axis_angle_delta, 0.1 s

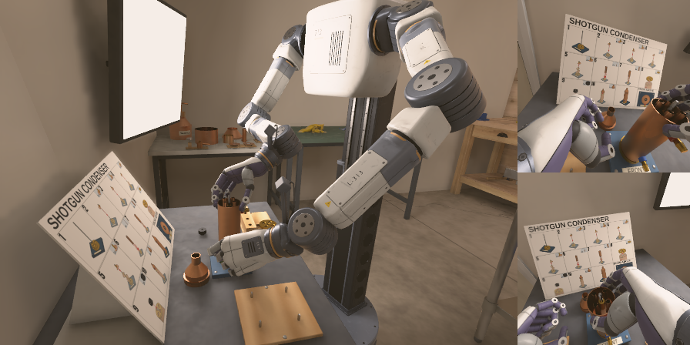R 528 114 168, 48 43 -76, 65 -76 -1, 51, tips 15 14 124, 21 80 126, 4 80 126, -13 74 122, -27 76 110. L 569 197 96, -12 -76 -64, -99 15 0, 11, tips 18 -28 107, 18 -66 108, 6 -43 74, -10 -40 66, -21 -39 59. Base. Camera 815 694 464, -51 -80 -31, -85 53 3

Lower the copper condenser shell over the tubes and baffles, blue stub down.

right position: 0.0 0.0 0.0; rotation: 0.27 0.95 -0.15 0.1; gripper: 5.5; thumb: 0.0 -0.3 0.0; index: 0.0 0.3 0.0; middle: 0.0 0.3 0.0; ring: 0.0 0.3 0.0; little: 0.0 0.3 0.0
left position: 0.0 0.0 0.0; gripper: 1.2; thumb: 0.0 0.0 0.0; index: 0.0 0.0 0.0; middle: 0.0 0.0 0.0; ring: 0.0 0.0 0.0; little: 0.0 0.0 -0.1
base: 0.0 0.0 0.0
